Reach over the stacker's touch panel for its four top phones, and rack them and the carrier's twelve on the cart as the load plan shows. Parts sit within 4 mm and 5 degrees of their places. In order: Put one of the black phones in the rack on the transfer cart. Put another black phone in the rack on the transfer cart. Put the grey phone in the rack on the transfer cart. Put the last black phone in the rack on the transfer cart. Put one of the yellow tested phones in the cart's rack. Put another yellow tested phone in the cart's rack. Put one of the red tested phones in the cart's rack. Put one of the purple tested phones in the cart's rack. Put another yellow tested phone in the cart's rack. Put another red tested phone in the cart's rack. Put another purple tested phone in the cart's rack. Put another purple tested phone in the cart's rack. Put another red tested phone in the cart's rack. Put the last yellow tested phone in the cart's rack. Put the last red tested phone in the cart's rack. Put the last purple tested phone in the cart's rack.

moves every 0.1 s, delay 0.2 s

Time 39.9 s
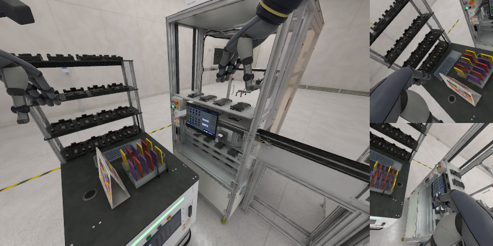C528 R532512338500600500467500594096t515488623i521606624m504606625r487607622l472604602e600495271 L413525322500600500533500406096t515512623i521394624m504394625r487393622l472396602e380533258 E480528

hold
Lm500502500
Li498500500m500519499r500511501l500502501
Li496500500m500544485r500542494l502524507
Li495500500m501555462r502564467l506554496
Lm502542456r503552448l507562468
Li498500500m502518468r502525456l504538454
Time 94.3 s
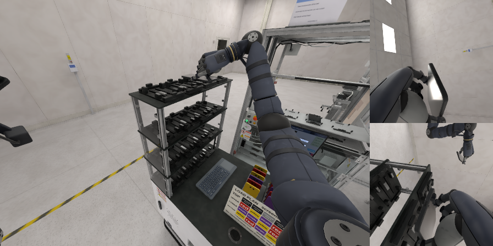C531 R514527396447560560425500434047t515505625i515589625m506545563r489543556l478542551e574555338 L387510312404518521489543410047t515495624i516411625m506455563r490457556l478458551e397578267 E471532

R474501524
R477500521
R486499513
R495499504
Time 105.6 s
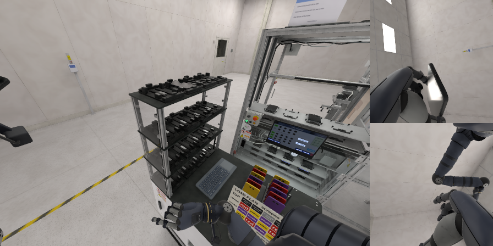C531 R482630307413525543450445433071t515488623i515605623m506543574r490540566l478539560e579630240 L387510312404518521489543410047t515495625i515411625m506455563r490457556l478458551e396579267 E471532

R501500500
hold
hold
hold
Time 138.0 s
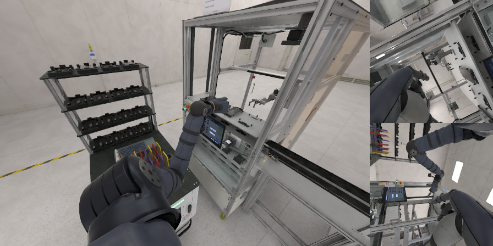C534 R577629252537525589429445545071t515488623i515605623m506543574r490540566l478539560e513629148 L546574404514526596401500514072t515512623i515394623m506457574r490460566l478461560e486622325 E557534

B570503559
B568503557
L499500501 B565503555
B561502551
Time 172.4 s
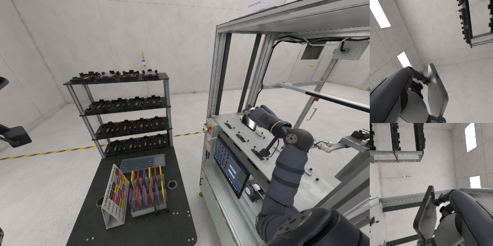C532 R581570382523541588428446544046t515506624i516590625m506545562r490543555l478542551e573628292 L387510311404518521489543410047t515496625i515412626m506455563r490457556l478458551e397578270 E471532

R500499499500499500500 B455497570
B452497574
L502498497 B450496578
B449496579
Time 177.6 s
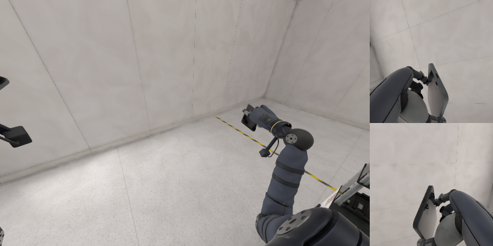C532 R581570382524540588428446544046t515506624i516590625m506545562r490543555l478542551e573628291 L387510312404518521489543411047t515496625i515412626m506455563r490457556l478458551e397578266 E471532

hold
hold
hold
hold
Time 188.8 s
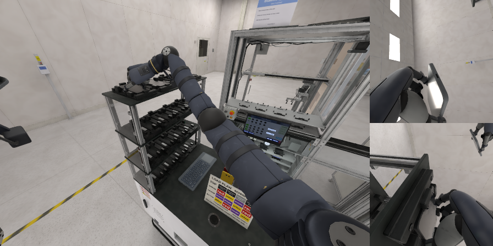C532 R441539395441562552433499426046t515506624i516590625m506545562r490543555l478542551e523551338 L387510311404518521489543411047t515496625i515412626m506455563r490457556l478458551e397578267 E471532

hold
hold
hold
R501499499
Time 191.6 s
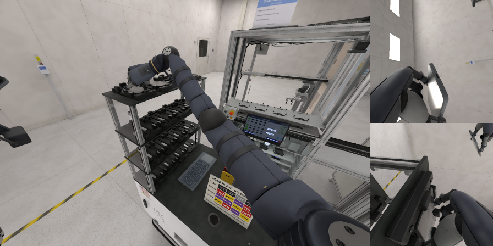C531 R442539394441562552433498426062t514495624i515600625m506544565r490542557l478540552e523551339 L387509311404518521489543411047t515496625i515412626m506455563r490457556l478458551e397578267 E471532

Rt501498500r500499505l500501503
Rr500500504
Rt502500500l500500502
Rm500500501r500500501
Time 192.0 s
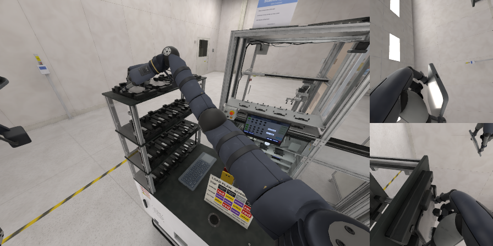C532 R442539394441562552433498426072t514487623i515606623m506543573r490540564l479540556e523551339 L387509311404518521489543411047t515496625i515412626m506455563r490457556l478458551e397578267 E471532

Rl500500501
Rl500500501
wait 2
Rl501499501
Rt502500500
hold
Rt502501499
hold
Rt502501500
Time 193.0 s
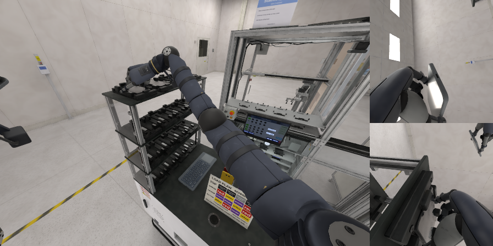C532 R442539394441562552433498426071t515488623i515606623m506543574r490540566l479539560e523551339 L387509311404518521489543411047t515496625i515412626m506455563r490457556l478458551e397578267 E471532

Rt501502501
Rt500503501
Rt503503501
Rt502502500
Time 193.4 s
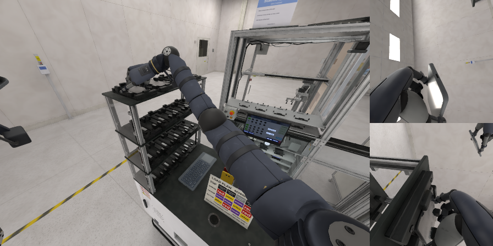C532 R442539394441562552433498426070t516490623i515606623m506543574r490540566l479539560e523551339 L387509311404518521489543411047t515496625i515412626m506455563r490457556l478458551e397578267 E471532

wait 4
R501500500
hold
Rt501500500
hold
hold
hold
Lt499474498i502523498
hold
hold
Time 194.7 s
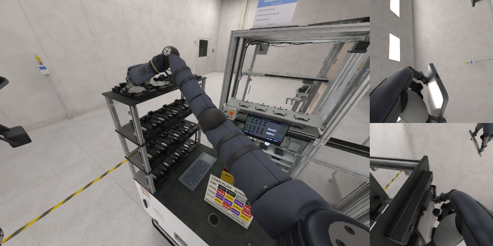C531 R442539394441562552433498426067t516493623i515606623m506543574r490540566l479539560e523551339 L387509311404518521489543411047t515496625i515412626m506455563r490457556l478458551e397578267 E471532

Rt502500500
hold
hold
hold
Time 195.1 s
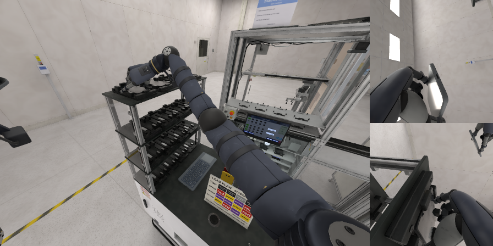C531 R442539394441562552433498426067t516493623i515606623m506543574r490540566l479539560e523551339 L387509311404518521489543411047t514496625i516412626m506455563r490457556l478458551e397578267 E471532

Lt502474499
hold
hold
hold
Rt503500500
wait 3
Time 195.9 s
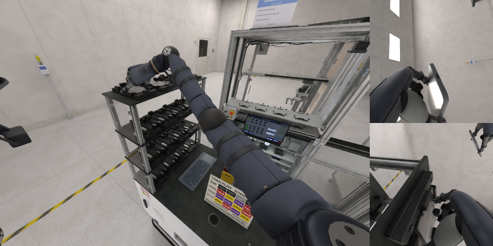C531 R442539394441562552433499426066t516493623i515606623m506543574r490540566l479539560e523551339 L387509311404518521489543411047t515496625i516412626m506455563r490457556l478458551e397578267 E471532

hold
R501499500
hold
R504493497
R511482492
R524478483t500499501
R537485473t497497501 Lt502474498i501523498
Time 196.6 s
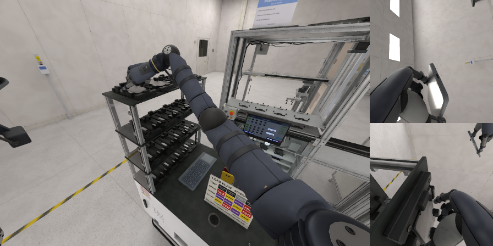C532 R443537393442563552433498426066t518493623i515606623m506543574r490540566l479539560e523551339 L387510311404518521489543411047t515496625i516412626m506455563r490457556l478458551e397578267 E471532

R545494468t497496500
R547497467500500500500t498497499
R542507468499501502500e539531502
R534523469499502504500
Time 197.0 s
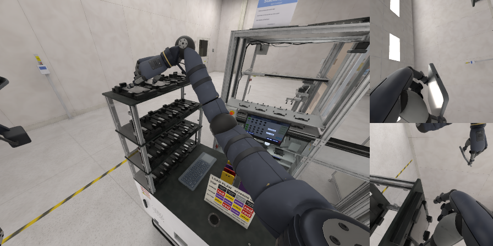C531 R458531382442562553432499426070t516489623i515606623m506543574r490540566l479539560e534558341 L387509311404518521489543411047t516496625i515412626m506455563r490457556l478458551e397578268 E471532

R525539472498503506500
R517548477498503508500
R513552479498503509500
R512553479497504509500
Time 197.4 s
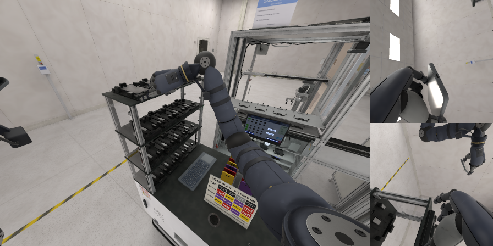C531 R471542370440558555430493429071t515488623i515606623m506543574r490540566l479539560e550575340 L387510311404518521489543411047t516496625i515412626m506455563r490457556l478458551e397579267 E471532

R513553478497505509500
R514552478498505510500
R514551477499504510500e526553449
R515551476498505510500e523550442
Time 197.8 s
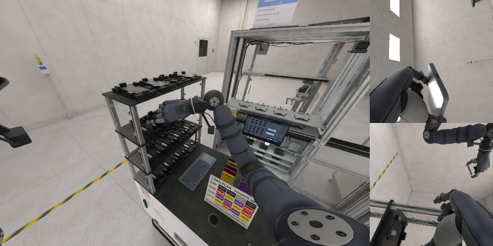C532 R477565361436551557427481435071t515488623i515606623m506543574r490540566l479539560e564600328 L387510311404518521489543411047t516496625i515412626m506455563r490457556l478458551e397579267 E471532

R515550475498505510500e521545435
R516550474498505510500e518539428
R516549473498505510500
R517548472498506510500
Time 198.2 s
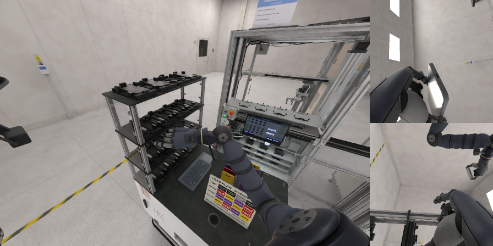C532 R483585351433542561426468440071t515488623i515606623m506543574r490540566l479539560e575621303 L387510311404518521489543411047t516496625i515412626m506455563r490457556l478458551e397579267 E471532

R518547471498506511500
R519546470498505511500e497510413
R518542473498505510500
R516535476498505508500
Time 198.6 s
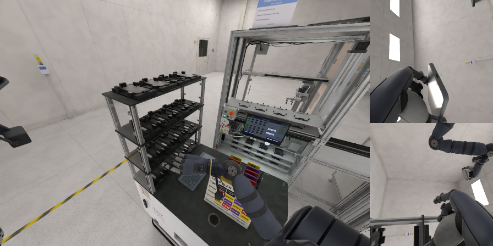C532 R490605339432532566428454448071t515488623i515606623m506543574r490540566l479539560e580632268 L387509311404518521489543411047t516496625i515412626m506455563r490457556l478458551e396578267 E471532

R511524484499503506500e499494461
R504512493
hold
R500500501
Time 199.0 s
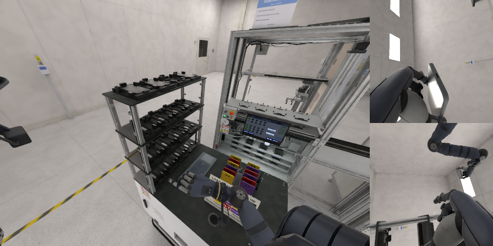C531 R497618331433526569431446453071t515488623i515606623m506543574r490540566l479539560e577632242 L387509311404518521489543411047t516496625i515412626m506455563r490457556l478458551e397579268 E471532

hold
hold
hold
R499500499
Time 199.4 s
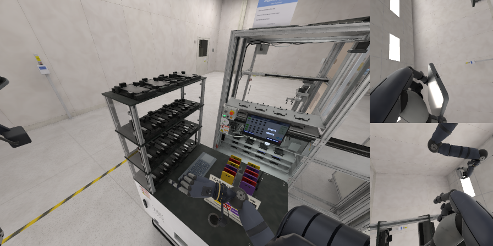C532 R496618331432526569431446453071t515488623i515606623m506543574r490540566l479539560e577631241 L387510311404518521489543411047t516496625i515412626m506455563r490457556l478458551e397578267 E471532

hold
hold
hold
hold
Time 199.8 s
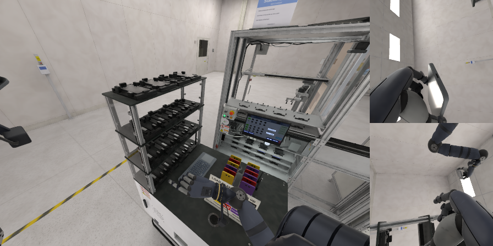C531 R496618331432526569431446452071t515488623i515606623m506543574r490540566l479539560e577631241 L387510311404518521489543411047t516496625i515412626m506455563r490457556l478458551e397578267 E471532

Lt499474498
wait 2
B500500497
B500500490
B500500481
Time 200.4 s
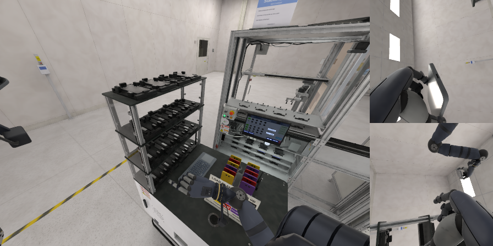C531 R496618331432526569431446452071t515488623i515606623m506543574r490540566l479539560e577631241 L387509311404518521489543411047t515496625i515412626m506455563r490457556l478458551e397578267 E471532

B500500471
R502500500 L502499501 B500500463
B500500455
L502499501t501474498 B500500447
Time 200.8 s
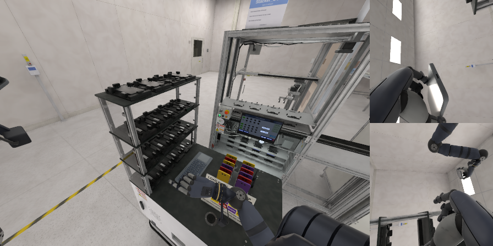C531 R496618331432526569431446452071t515488623i515606623m506543574r490540566l479539560e577631241 L387510311404518521489543411047t515496625i515412626m506455563r490457556l478458551e397578268 E471532

B500500440
R501499500 B500500434
B500500429
R501500500500501500500 L502500500 B500500425
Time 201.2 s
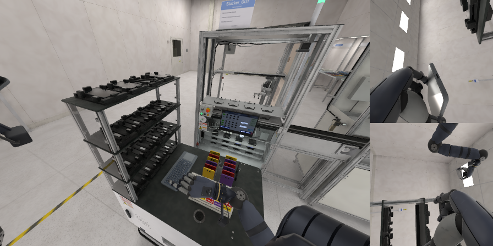C532 R496618331432526569431446452071t515488623i515606623m506543574r490540566l479539560e577631241 L387510312404518521489543411047t515496625i515412626m506455563r490457556l478458551e397578268 E471532

B500500421
B500500418
B500500417
B500500417
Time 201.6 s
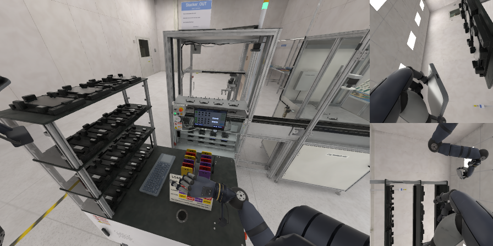C532 R496618331433526569430446453071t515488623i515606623m506543574r490540566l479539560e577631240 L387510312404518521489543411047t515496625i515412626m506455563r490457556l478458551e397579267 E471532

B501500417
B501500418
L500499500 B500500421
B500500425
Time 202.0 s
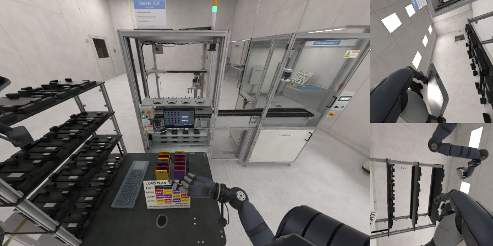C532 R496618331433526569430446453071t515488623i515606623m506543574r490540566l479539560e577631241 L387510312404518521489543411047t515496625i515412626m506455563r490457556l478458551e397579268 E471532

B500500429
Lt502474498 B500500434
B500500441
B500500448
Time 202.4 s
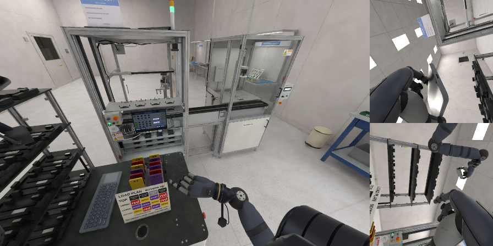C532 R496618331433526569430446453071t515488623i515606623m506543574r490540566l479539560e577631240 L387510312404518521489543411047t515496625i515412626m506455563r490457556l478458551e397578267 E471532

L499500498 B500500456
B500500464
B500500473
R499499499 B500500481
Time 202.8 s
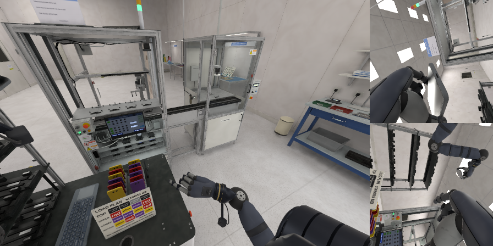C532 R496618331433526569430446453071t515488623i515606623m506543574r490540566l479539560e577631240 L387510312404518521489543411047t516496625i515412626m506455563r490457556l478458551e397578267 E471532

R499499499500499500500 L499499499 B500500490
hold
R499500500 L499500499
hold
